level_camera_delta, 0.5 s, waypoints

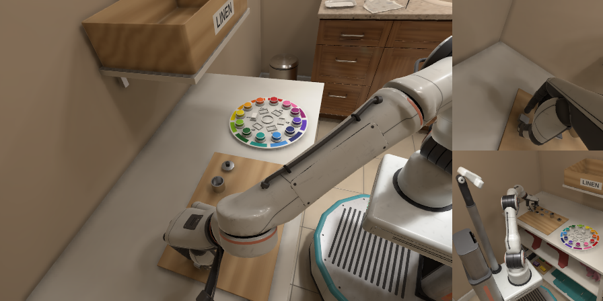R -136 603 222, -1 100 -1, -87 0 49, 13, tips 22 42 177, 22 91 178, 9 62 105, -14 57 94, -31 55 84. Camera 1438, -8 72 69, 99 11 0

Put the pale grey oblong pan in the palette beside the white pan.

R500503500500500500487t500509499i501487499m500500498r500500498l501500498
